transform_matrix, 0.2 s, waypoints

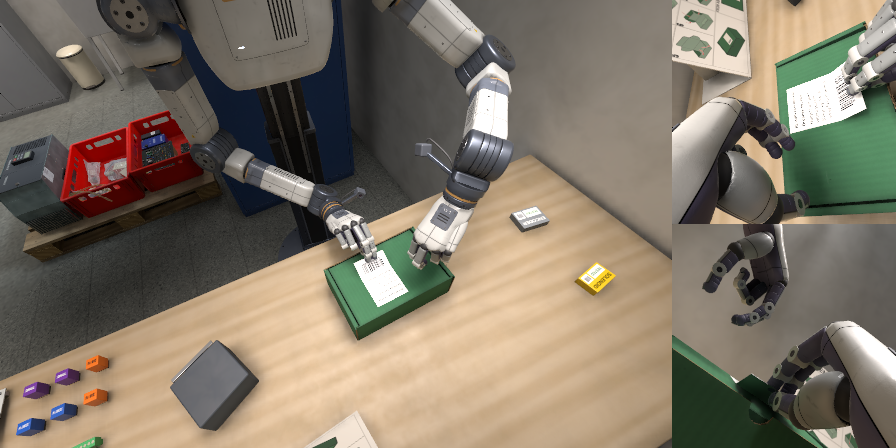R 464 89 98, 88 16 -44, 42 15 90, 0, tips 14 42 124, 23 54 125, 6 52 125, -10 43 56, -22 42 51. L 523 201 156, -6 9 -99, -50 86 11, 40, tips 15 -19 125, 23 -74 125, 6 -74 125, -10 -40 66, -21 -39 60. Base. Camera 824 -21 726, -60 8 -79, 26 96 -11
right matrix: -0.211 0.415 0.885 0.464 0.975 0.151 0.162 0.089 -0.066 0.897 -0.437 0.098; gripper: 0.000; thumb: 0.014 0.042 0.124; index: 0.023 0.054 0.125; middle: 0.006 0.052 0.125; ring: -0.010 0.043 0.056; little: -0.022 0.042 0.051
left matrix: -0.864 -0.500 -0.056 0.523 -0.503 0.860 0.092 0.201 0.002 0.108 -0.994 0.156; gripper: 0.040; thumb: 0.015 -0.019 0.125; index: 0.023 -0.074 0.125; middle: 0.006 -0.074 0.125; ring: -0.010 -0.040 0.066; little: -0.021 -0.039 0.060
base: 0.000 0.000 0.000

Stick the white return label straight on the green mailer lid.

right matrix: -0.211 0.419 0.883 0.464 0.975 0.149 0.162 0.089 -0.063 0.896 -0.440 0.099; thumb: 0.015 0.054 0.120; index: 0.022 0.048 0.123; middle: 0.006 0.045 0.121; little: -0.021 0.041 0.051
left matrix: -0.869 -0.492 -0.053 0.522 -0.495 0.864 0.093 0.139 0.000 0.107 -0.994 0.106; index: 0.024 -0.074 0.125; middle: 0.006 -0.075 0.125; little: -0.022 -0.039 0.060
base: 0.000 -0.001 0.000
